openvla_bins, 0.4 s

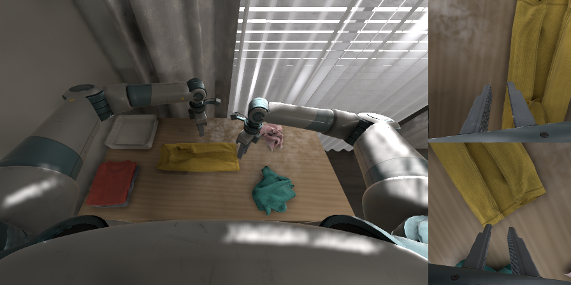R 137 56 702, -8 66 75, 63 -55 55, 30. L -70 -60 765, 0 54 84, 26 82 -52, 30. Base. Head 0 57. Camera 1470, 0 -54 -84

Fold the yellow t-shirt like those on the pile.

129 136 123 140 153 159 69 151 131 126 129 99 84 67 128 128 128 128 128
